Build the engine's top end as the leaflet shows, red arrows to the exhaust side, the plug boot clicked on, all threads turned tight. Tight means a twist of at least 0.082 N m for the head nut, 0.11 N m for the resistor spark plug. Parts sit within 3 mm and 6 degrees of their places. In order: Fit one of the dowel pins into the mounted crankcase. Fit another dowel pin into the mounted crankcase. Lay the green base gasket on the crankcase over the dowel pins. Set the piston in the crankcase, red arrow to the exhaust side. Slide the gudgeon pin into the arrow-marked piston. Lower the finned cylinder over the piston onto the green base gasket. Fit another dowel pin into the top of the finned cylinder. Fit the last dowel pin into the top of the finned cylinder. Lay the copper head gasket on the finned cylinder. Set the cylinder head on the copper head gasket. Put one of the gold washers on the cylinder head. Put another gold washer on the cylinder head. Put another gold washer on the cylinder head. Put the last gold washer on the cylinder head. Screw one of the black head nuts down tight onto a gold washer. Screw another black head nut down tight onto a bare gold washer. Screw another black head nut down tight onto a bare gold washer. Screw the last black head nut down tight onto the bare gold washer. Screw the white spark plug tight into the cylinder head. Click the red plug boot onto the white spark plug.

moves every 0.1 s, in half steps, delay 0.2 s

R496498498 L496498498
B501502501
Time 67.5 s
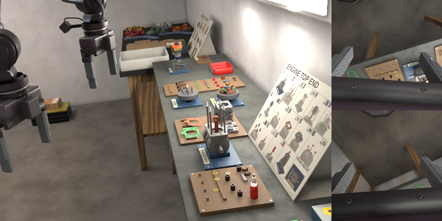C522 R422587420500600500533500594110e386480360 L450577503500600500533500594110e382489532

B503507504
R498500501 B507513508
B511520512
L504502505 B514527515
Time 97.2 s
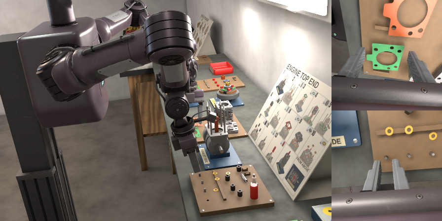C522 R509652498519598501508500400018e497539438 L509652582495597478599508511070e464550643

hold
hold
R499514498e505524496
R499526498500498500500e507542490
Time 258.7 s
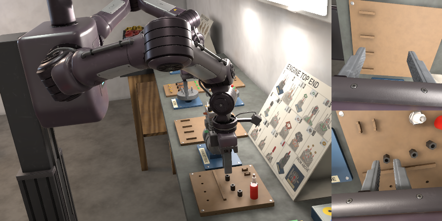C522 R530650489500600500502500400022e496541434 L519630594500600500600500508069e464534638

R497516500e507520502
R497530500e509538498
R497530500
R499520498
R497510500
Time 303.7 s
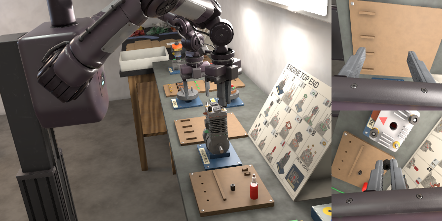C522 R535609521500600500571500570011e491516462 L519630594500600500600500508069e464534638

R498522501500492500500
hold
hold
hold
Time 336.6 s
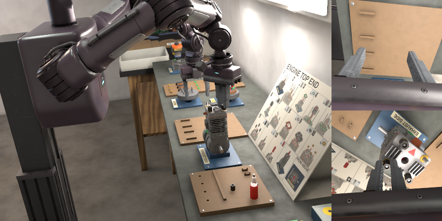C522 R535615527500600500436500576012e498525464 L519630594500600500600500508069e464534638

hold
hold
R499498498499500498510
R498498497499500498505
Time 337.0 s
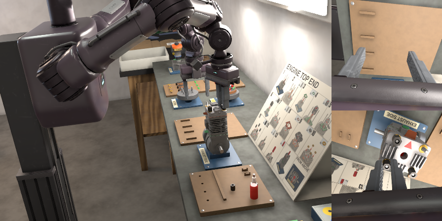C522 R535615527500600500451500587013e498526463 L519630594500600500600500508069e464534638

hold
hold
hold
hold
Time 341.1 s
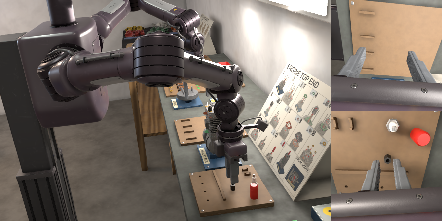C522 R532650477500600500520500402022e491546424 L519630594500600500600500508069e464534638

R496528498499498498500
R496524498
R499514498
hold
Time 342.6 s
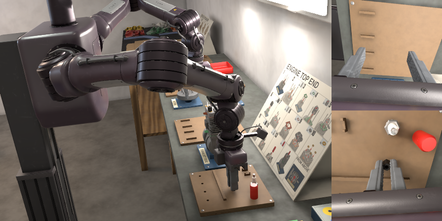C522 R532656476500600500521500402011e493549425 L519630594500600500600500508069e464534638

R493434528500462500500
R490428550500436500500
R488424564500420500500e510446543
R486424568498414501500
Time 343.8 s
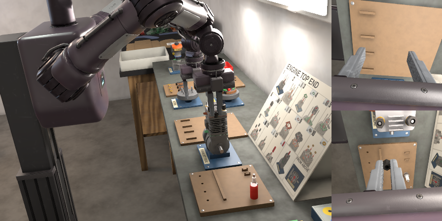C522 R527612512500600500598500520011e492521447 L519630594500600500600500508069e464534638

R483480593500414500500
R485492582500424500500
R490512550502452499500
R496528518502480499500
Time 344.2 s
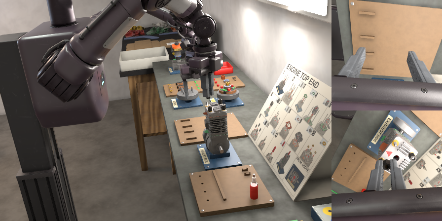C522 R524606533500600499564501577011e490514466 L519630594500600500600500508069e464534638

R497522500
hold
hold
R497498500
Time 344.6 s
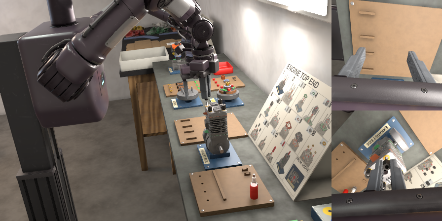C522 R523610538500600500551500586011e491515472 L519630594500600500600500508069e464534637

hold
R499504498
R500508497
R500510497
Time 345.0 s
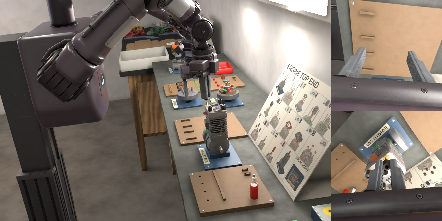C522 R523610538501600500551500586011e491515472 L519630594500600500600500508069e464534638

R499508498
R498504497500498500500
hold
hold
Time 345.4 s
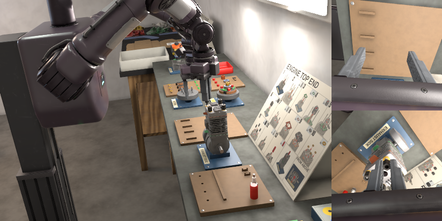C522 R523612538500600500551500586011e492516473 L519630594500600500600500508069e464534637

R499500498
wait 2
R499506498
R499512498502508499500
R497510500502546499500
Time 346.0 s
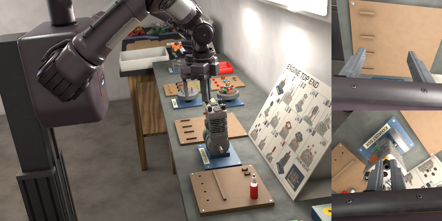C522 R523613538500600499551500586011e492516473 L519630594500600500600500508069e464534638

R497502500500584500500
R498500501501602502500
R498500501502606499500
R498500501502606499500
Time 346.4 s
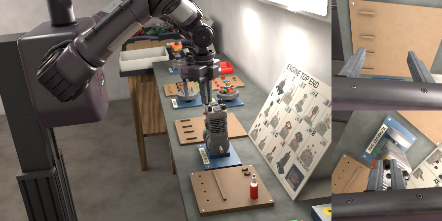C522 R523614538500600499576500565011e494520472 L519630594500600500600500508069e464534638

R498500501502606499500e506512498
R500500500502606499500e501502502
R500498500502606499500e500498503
R500498500502606499500
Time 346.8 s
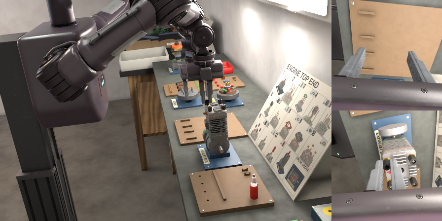C522 R523614538500600499599500490011e497524471 L519630594500600500600500508069e464534638

R500498500502606499500e501502502
R500498500502606499500e498498504
R500498500500606497500e498498504
R500498500500606497500e501504502
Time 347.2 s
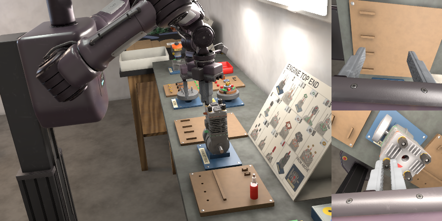C522 R523614538499600500562500421011e497524470 L519630594500600500600500508069e464534638

R500498500502606499500e501502502
R500498500502606499500e499498506
R500498500500606497500e501502504
R500498500502606499500e502504503
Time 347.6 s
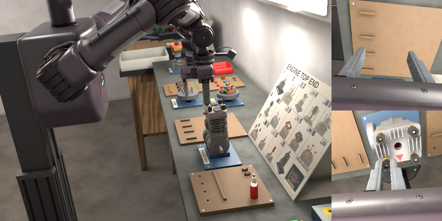C522 R523614538499600500486500401011e497524470 L519630594500600500600500508069e464534638

R500498500502606499500e502504503
R500498500502606499500e499498506
R500498500502606499500e502504503
R499498498500606500500e501502504
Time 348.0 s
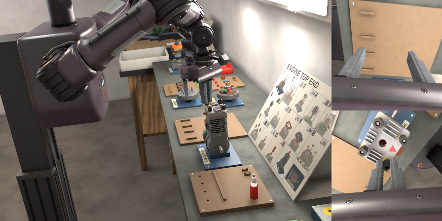C522 R523614538500600500419500441011e497524470 L519630594500600500600500508069e464534638

R499498498500606500500e501502504
R499498498500606497500e499500506
R499498498502606499500e502504503
R499498498500606500500e501502504
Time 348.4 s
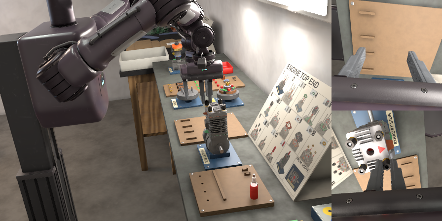C522 R523614538500600500402500518011e497524470 L519630594500600500600500508069e464534638

R499498498500598500510
R499498498502560499507
R499498498502522499500
hold
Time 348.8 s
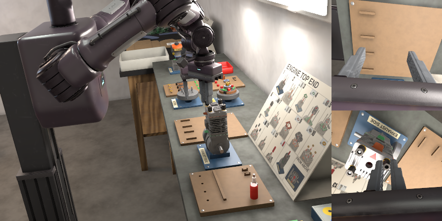C522 R523615538500600500443500582011e498525470 L519630594500600500600500508069e464534638

hold
R496498498500498500500
hold
hold
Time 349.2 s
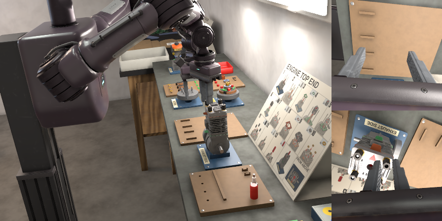C522 R523614538500600500451500587018e498526469 L519630594500600500600500508069e464534638

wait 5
R496500495
hold
hold
hold
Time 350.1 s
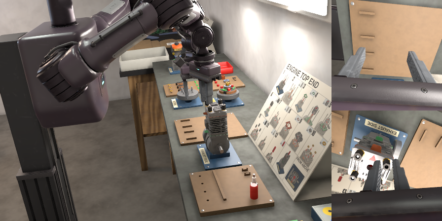C522 R523615538500600500451500587018e498526469 L519630594500600500600500508069e464534638

R499498498500456500500e491484512
R499498498500410500500
R498498497500396500500
R498498497500396500500e485476514
R498498497499394498500
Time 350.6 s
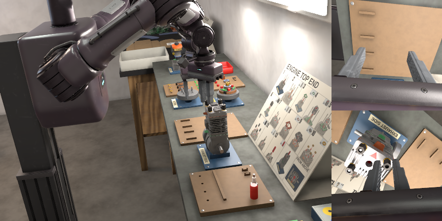C522 R523614538500600500425500566018e497523470 L519630594500600500600500508069e464534638

R498498497500396500500
R498498497500396500500e481476515
R499498498500394500500
R496498498500394500500
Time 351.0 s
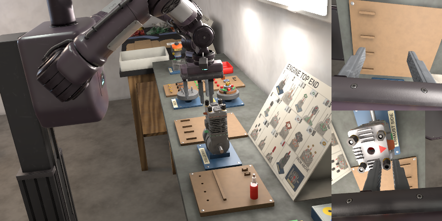C522 R523614538500600500400500492018e493518472 L519630594500600500600500508069e464534638

R496500498500396500500e479478519
R498498497500396500500
R499498498502394499500
R499498498502394499500e476480521
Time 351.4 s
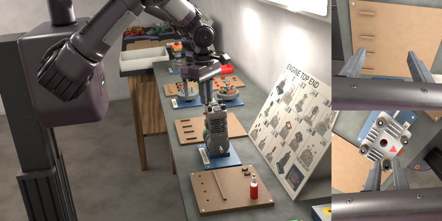C522 R523615538500600500437500423018e488512476 L519630594500600500600500508069e464534638

R498498497500396500500
R498498497500396500500e491494514
R499498498500396500500e502504503
R498498497500396500500e504506502
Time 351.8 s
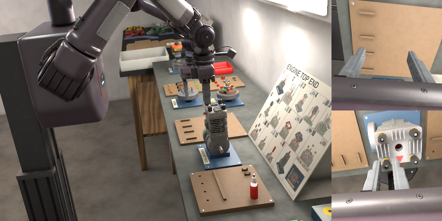C522 R523614538500600500512500401018e482507480 L519630594500600500600500508069e464534637

R498498497500394500500e502502503
R499498498500394500500e502500506
R499500498500396500500e504504505
R498500497500396500500e504504502
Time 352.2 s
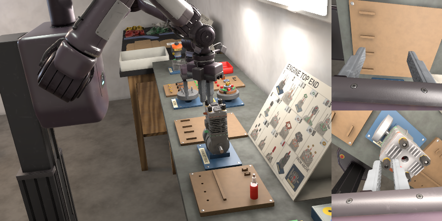C522 R523614538500600500580500440018e482507480 L519630594500600500600500508069e464534637

R498498497500394500500e501502504
R498498497500394500500e499502506
R496498498500396500500e502504503
R497498500500396500500e504504502
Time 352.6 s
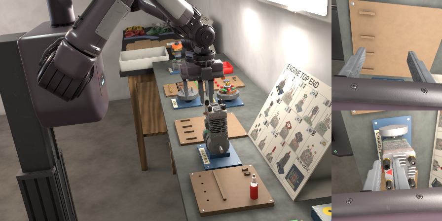C522 R523614538500600500599500516018e482506480 L519630594500600500600500508069e464534638

R499498498500402500500
R498498497500440500500e498500507
R498498497500478500500
hold
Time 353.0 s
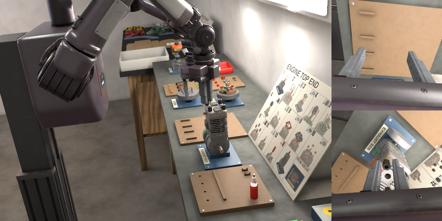C522 R523614538500600500559500581018e481506481 L519630594500600500600500508069e464534637

R498500497500502500482
R498500497500502500500
hold
hold
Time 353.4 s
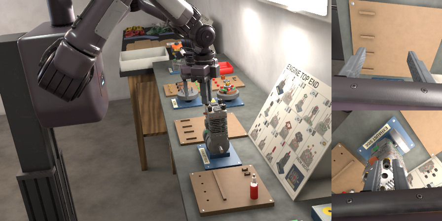C522 R523614538500600500551500586018e481506481 L519630594500600500600500508069e464534637

R498498497500508500500
R498498497500544500500
R496498498502584499500
R497498500502602499500
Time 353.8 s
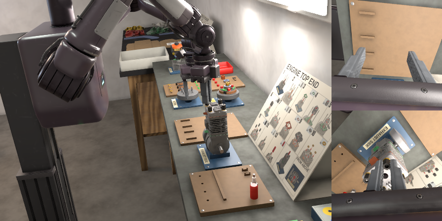C522 R523614538500600500553500585011e481506480 L519630594500600500600500508069e464534637

R497498500500606500500
R499498498502604499500
R499498498502604499500
R499498498502606499500
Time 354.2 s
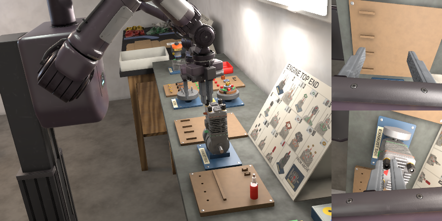C522 R523614538500600499596500529011e487510477 L519630594500600500600500508069e464534637

R499498498502606499500
R499498498502604499500e520524493
R499498498502604499500
R499498498502606499500
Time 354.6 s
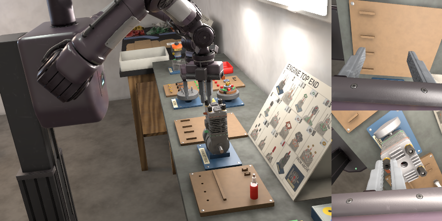C522 R523614538500600499587500451011e492516473 L519630594500600500600500508069e464534638

R499498498502606499500
R499498498502604499500e515524496
R499498498502604499500
R500498497502606499500e504508502
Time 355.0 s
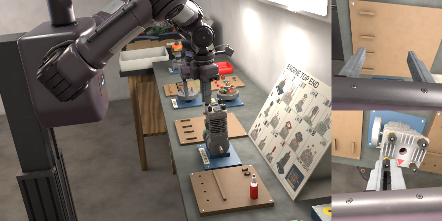C522 R523614538500600500525500403011e496522470 L519630594500600500600500508069e464534638

R500498497500606500500e500500503
R500498497500604500500e499500506
R500498497500604500500e498496504
R499498496500604500500e501500504
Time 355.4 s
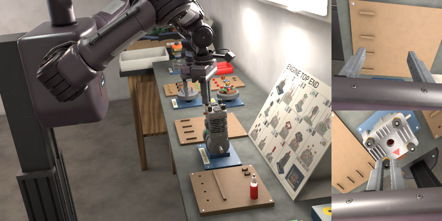C522 R523614538500600500448500415011e497524470 L519630594500600500600500508069e464534638

R499496496500606500500e501500504
R499496496500606500500e501502504
R498496497500604500500e498498507
R498496497500604500500e501502504
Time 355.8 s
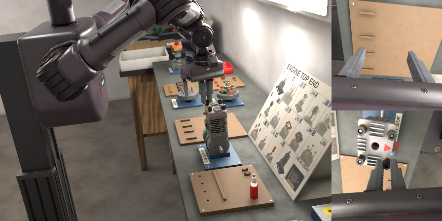C522 R523614538500600500402500478011e497524470 L519630594500600500600500508069e464534637

R498496497500606500500e499500506
R498496497500606500500
R498496497500598500510e508514501
R498496497500560500507
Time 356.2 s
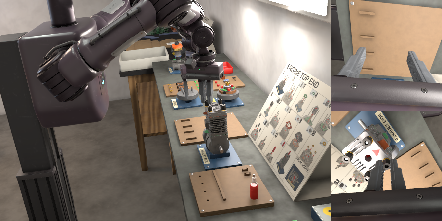C522 R523614538500600500417500555011e497524470 L519630594500600500600500508069e464534637

R498496497500520500500
hold
hold
hold
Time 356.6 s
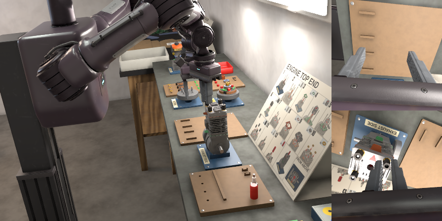C522 R523614538500600500451500587018e498526469 L519630594500600500600500508069e464534638

hold
hold
R498500497500456500500
R498500497500410500500
R496498498500396500500e484474512
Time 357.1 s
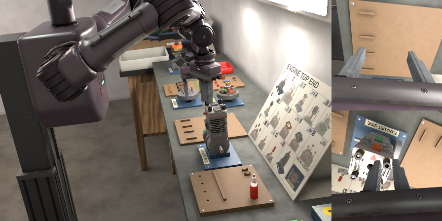C522 R523614538500600500447500585018e498526469 L519630594500600500600500508069e464534638

R496498498500396500500
R498498497500394500500
R499500498502394499500e482476513
R499500498502396499500
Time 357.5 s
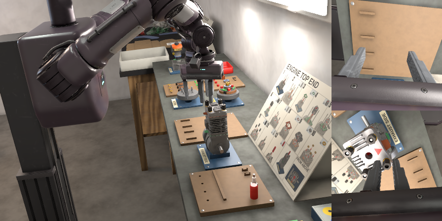C522 R523614538500600500402500522018e495521471 L519630594500600500600500508069e464534638

R498498497500396500500
R498498497500394500500
R498500497500394500500e477474520
R496500498500396500500
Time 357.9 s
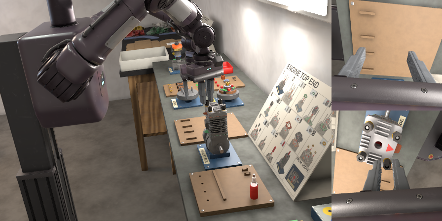C522 R523614538500600500417500445018e491516473 L519630594500600500600500508069e464534638

R497498500502396499500
R499498498502396499500
R499498496500394500500e475480524
R498500497500394500500e481486522
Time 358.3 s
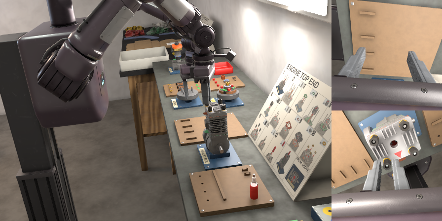C522 R523614538500600500482500402018e486510477 L519630594500600500600500508069e464534638

R496500498500396500500e493496510
R498500497500396500500e501502504
R499498498502396499500e504504502
R499498498502394499500e504504502
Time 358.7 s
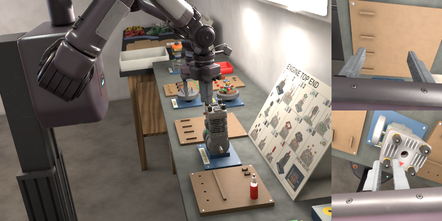C522 R523615538500600500559500419018e482507480 L519630594500600500600500508069e464534637

R498500497500394500500e502504506
R498500497500396500500e502502506
R499498498500396500500e504504505
R499498498500394500500e504504502
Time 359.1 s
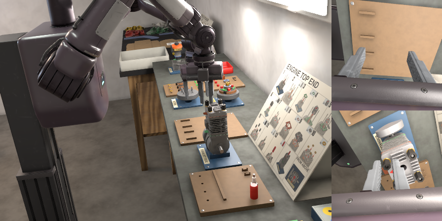C522 R523615538500600500597500476018e482507480 L519630594500600500600500508069e464534637

R498500497500394500500e501504504
R498500497500394500500e501502504
R498498497500402500500e505504504
R497498500500440500500
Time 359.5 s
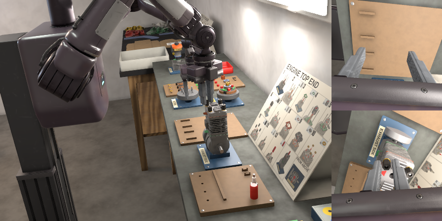C522 R523615538500600500579500562018e482507480 L519630594500600500600500508069e464534637

R499500498500480500500
hold
R498498497500500500482
hold
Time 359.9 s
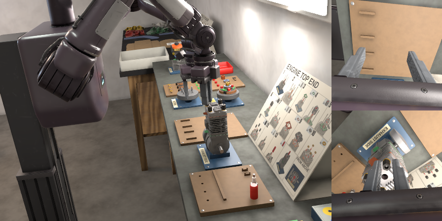C522 R523615538500600500551500586018e482507480 L519630594500600500600500508069e464534638

hold
hold
R496498498502508499500
R496498498502546499500
